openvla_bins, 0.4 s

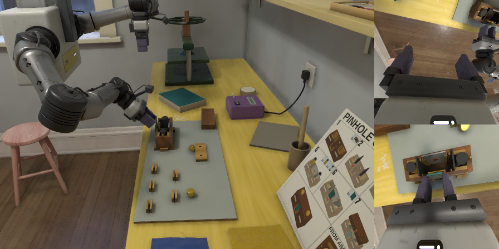R -137 -14 1167, 70 63 34, 1 46 -89, 27. L -181 -327 1275, 3 89 46, 6 45 -89, 94. Base. Camera 607, -3 -89 -46

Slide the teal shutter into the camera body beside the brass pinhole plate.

126 133 131 128 128 128 58 128 128 128 128 128 128 255 128 128 128
